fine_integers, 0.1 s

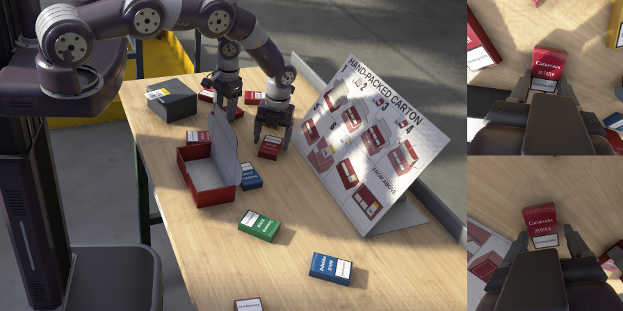R 553 -8 25, 0 0 -100, -93 37 0, 76. L 427 146 24, -1 0 -100, 54 -84 -1, 54. Base. Camera 296 -1155 858, 10 79 -61, 99 -8 7
55349,-794,2488,-17596,25977,-40,7600,42705,14604,2431,-30126,-8746,135,5420,0,0,0

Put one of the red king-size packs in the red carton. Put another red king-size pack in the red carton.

55391,-817,2478,-17557,25918,-9,5200,42803,14652,2430,-30130,-8743,132,5200,16,10,-1
